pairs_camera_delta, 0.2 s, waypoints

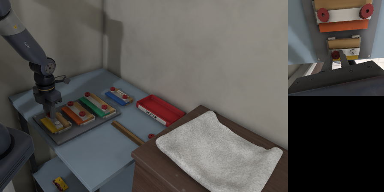R -393 74 926, -11 84 53, 85 36 -39, 25. Camera 652, 10 -84 -53

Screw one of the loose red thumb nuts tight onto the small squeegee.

position x=-1 y=+0 z=+0 rotation rx=-5.2 ry=+40.9 rz=+25.9 grip=-25
